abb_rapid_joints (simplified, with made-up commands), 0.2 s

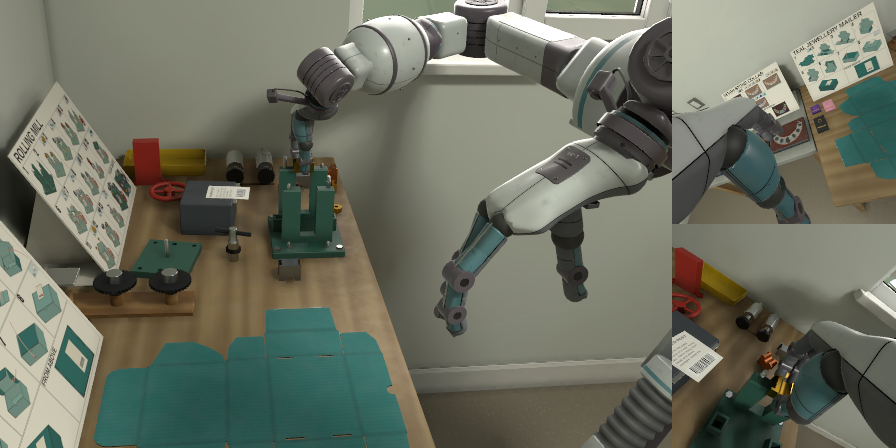R joints 59 92 -40 117 58 -107 125, 499 -653 153, 0 -2 -100, -21 -98 2, 22, tips 21 37 153, 34 79 154, 9 79 154. L joints 7 128 36 134 89 -58 72, 563 209 372, 0 0 -100, -100 0 0, 119, tips 21 13 152, 30 -130 154, 6 -130 154. Torso joints 462. Base. Camera 951 703 758, -33 -82 -47, -94 34 5
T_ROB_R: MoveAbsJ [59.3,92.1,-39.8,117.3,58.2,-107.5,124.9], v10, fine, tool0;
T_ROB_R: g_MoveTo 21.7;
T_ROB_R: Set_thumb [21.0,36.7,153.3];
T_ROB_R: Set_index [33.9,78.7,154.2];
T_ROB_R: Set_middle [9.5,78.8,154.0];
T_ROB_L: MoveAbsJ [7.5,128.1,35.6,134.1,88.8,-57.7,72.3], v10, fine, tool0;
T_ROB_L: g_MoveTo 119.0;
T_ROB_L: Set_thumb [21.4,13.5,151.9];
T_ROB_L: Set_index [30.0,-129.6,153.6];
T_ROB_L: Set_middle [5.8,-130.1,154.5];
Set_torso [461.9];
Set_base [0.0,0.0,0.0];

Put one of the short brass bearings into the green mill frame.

T_ROB_R: MoveAbsJ [58.5,91.7,-40.4,117.1,57.5,-106.6,125.6], v60, fine, tool0;
T_ROB_R: g_MoveTo 7.2;
T_ROB_R: Set_thumb [23.3,55.5,147.9];
T_ROB_R: Set_index [32.6,70.0,151.7];
T_ROB_R: Set_middle [8.3,71.1,150.6];
T_ROB_L: MoveAbsJ [7.4,128.2,35.6,134.0,88.8,-57.7,72.3], v10, fine, tool0;
Set_base [0.1,-0.1,0.0];
